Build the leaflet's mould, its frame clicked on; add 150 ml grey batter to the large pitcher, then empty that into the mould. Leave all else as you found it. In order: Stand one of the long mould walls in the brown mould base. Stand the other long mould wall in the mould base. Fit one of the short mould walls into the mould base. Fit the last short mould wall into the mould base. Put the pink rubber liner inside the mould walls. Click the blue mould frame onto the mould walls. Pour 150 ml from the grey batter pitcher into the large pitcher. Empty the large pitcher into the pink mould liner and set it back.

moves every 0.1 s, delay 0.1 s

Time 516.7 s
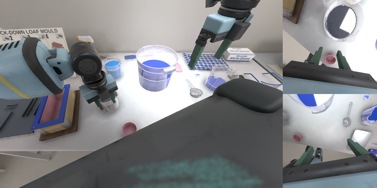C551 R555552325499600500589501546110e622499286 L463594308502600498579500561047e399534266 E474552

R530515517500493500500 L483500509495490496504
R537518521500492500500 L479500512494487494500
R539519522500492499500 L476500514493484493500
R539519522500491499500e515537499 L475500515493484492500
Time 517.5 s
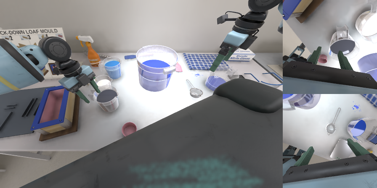C551 R587567344499600500574501567110e634522284 L444593320526595486545501589055e391541260 E474552

R540519522500491500500 L475501516496484491504
R538518521500491499500 L476502516497484491500
R534516519501492499500 L479503516497485491500
R527513516501492499500 L483506513498487492500e498506498
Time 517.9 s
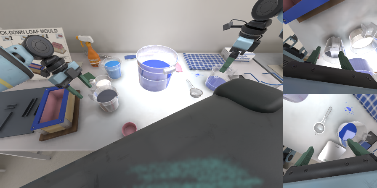C551 R603575353499600500564501577110e635523283 L433594327543590489523501597059e389545258 E474552

R521509512500491500493 L488508510499490494500
R518507509500489500500 L493508506500494496500
R516506509501487500493 L498507503500497498500
R517505510501485500500 L500504502
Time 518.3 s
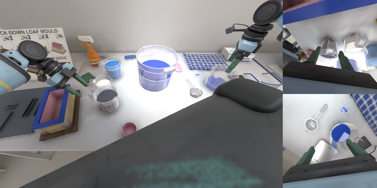C551 R611579358499600500550501586097e635526285 L430597330550587493512501599059e389548258 E474552

R519506511500483501494
R521507511500481501500 L500500500
R521507511500481501493
R521507511500481501500
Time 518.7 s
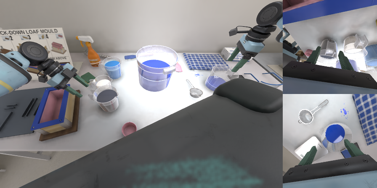C551 R620582363497600500525501597084e634529287 L430597330549587493512501599059e389548258 E474552

R521507512501481500494
R520507512501481500500
R520507511500481501493
R521507511500480501500
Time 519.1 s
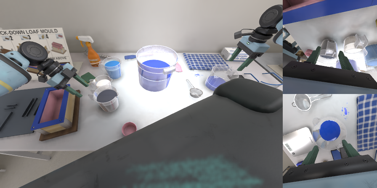C551 R629584368496600500496500600071e633536292 L430597330549587493512501599059e389548258 E474552

R521507511500481501494
R520508511500482501500
R519509510500482500496
R515510508500485500500
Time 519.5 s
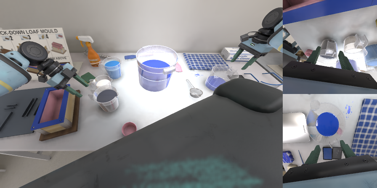C551 R638588373495600499468500595061e629546299 L430597330549587493512501599059e389548258 E474552

R511511507500488500500
R508510505500492500500
R504508502500496500500
hold
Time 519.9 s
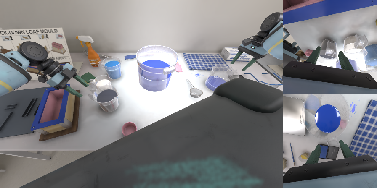C551 R642592375495600498456500590061e626550303 L430597330549587493512501599059e389548258 E474552

R501501500
hold
hold
R497503502500499499500 L503504501
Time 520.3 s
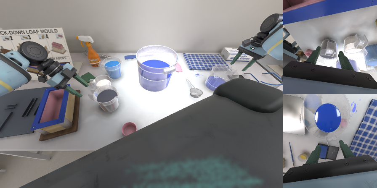C551 R642592376495600498456500590061e626550303 L430597330549587493512501599059e389548258 E474552

R494508504501498499500 L507507501501500501500
R494515504501499499500 L511513501
R495519502501499499500 L514517501
R497523501 L514521500
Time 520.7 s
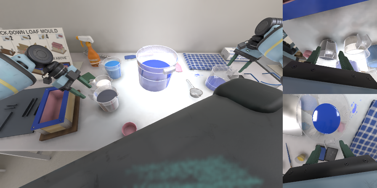C551 R640598377497600499454499589061e627552302 L434603331549587494512500599059e390551259 E474552

R499523500 L513522499
R499523500 L512522499
R499521499 L511520499
R499516499 L508514499500499501500
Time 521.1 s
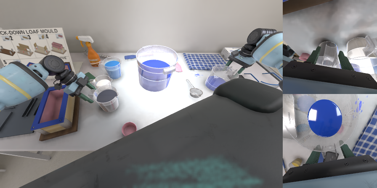C551 R639608377497600499454499589061e627554301 L439612330549587494512500599059e392556260 E474552

R500509500 L505509499
R500504500 L503504500500500500500
L501501500
hold
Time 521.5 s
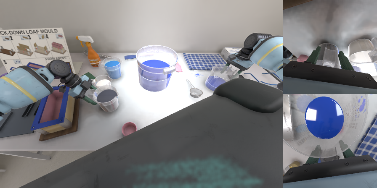C551 R639611377497600499454499589061e627554301 L441615330548587494512500599059e392557260 E474552

R500500500500500499460 L500499500500500500460
R500500500500500499460 L500500500500500500460
R500500500500500500460 L500500500500500500460
R500500500500500500460 L500500500500500500462
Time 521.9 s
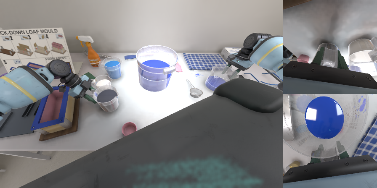C551 R639611377497600499454499589035e627554301 L441614330548587494512500599033e392557260 E474552

R500500500500500500490
R500500500500500500490
R500500500500500500490
hold
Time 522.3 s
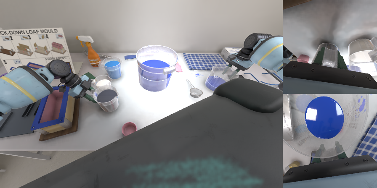C551 R639611377497600500454499589035e627554301 L441614330548587494512500599033e392557260 E474552

hold
hold
hold
hold
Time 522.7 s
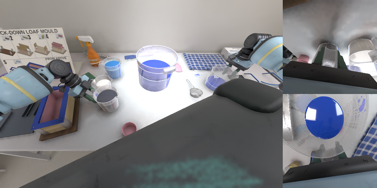C551 R639611377497600500454499589035e627554301 L441614330548587494512500599033e392557260 E474552

R499493500
R497485502499501500500
R492474504500502501500
R485465506500503501500
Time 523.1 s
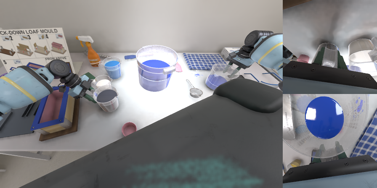C551 R637605378498600500455499589035e627553301 L441614330548587494512500599033e392557260 E474552

R479459509500504501500
R471458511499506501500
R465459511499507501500
R462461509500508501500
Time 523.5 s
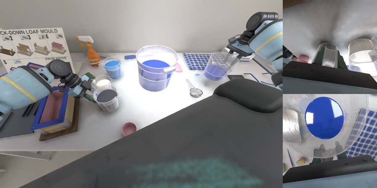C551 R626587382498600500463499593035e621553308 L441614330548587494512500599033e392557260 E474552

R461462506500509501500e488492514 L499500500
R461462504500508501500e490485512 Le499497500
R462463502500508501500e493479508
R464464500500508501500e495473506
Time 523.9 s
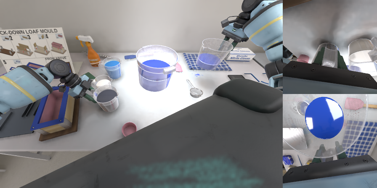C551 R609571384498600501475499597035e617547313 L441614330548587494512500599033e392556260 E474552

R465466497500508501500e496475503
R461468494501509502500e497476502
R457473490501510502500e497480502
R455479487500510501500e496485502
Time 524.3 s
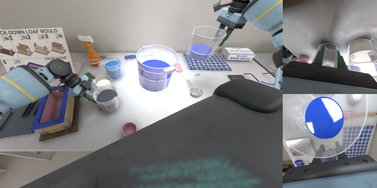C551 R592558381498600502489498599035e616537314 L441614330548587494512500599033e392556260 E474552

R452487483500511501500e497491501
R451493479500512502500e497496502
R451496475500511502500e497499502
R452498473500511501500e496499503
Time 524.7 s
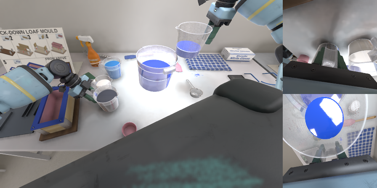C551 R571555372498600502506498600035e614535316 L441614330548587494512500599033e392556260 E474552

R453499470501511501500
R454499468500511502500
R455498467500511502500
R455498466500511502500
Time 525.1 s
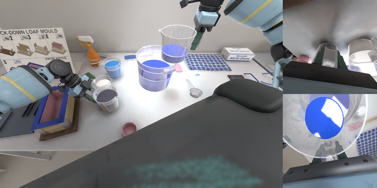C551 R552556358498600503523497597035e611534318 L441614330548587494512500599033e392556260 E474552

R456498465501511502500e487493509
R457498464501511502500e486487508
R458497463501510502500e483486509
R458498463500510502500e479488511
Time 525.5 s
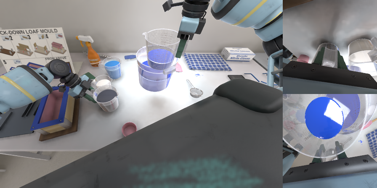C551 R533555342499600504539497592035e604530323 L441614330548587494512500599033e392556260 E474552

R462504466500509502500e479492511
R467511471500508502500
R474521477501507502500
R480532483501505502500
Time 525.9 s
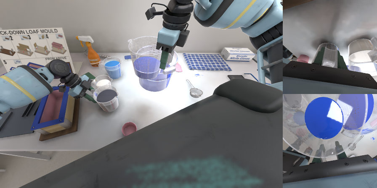C551 R519561328498600504550497586035e594528327 L441614330548587494512500599033e392556260 E474552

R487542489500503501500 L501496500
R493549494 L501491500
R495553496501501501500e502521502 L503481501
R496553496e501521501 L506472501
